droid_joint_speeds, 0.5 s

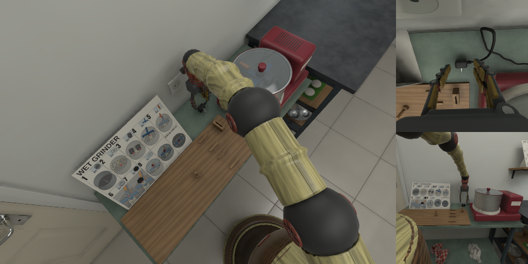R joints 15 70 5 49 0 56 156, 815 -203 76, 0 0 -100, 16 -99 0, 64. Torso joints 267. Base. Camera 345 84 951, 36 -18 -91, -63 -77 -10

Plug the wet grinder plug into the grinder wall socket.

[-0.01, 0.06, 0.02, -0.02, 0.01, -0.06, -0.12, 0.62, 0.000, 0.000, 0.000, 0.000]
